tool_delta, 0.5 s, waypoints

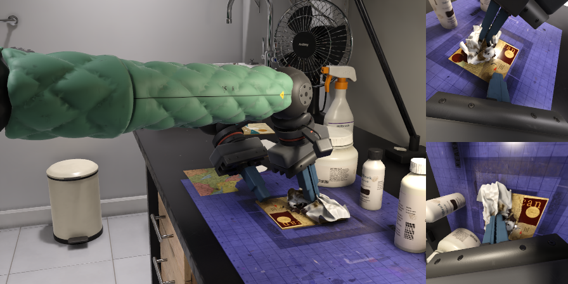R 181 340 817, 29 94 18, -77 34 -53, 2. L 96 363 864, 46 64 -62, -80 0 -59, 0. Camera 1144, 0 28 96, 100 1 0

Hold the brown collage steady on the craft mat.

R497503501500501500498 L497500503500499500500
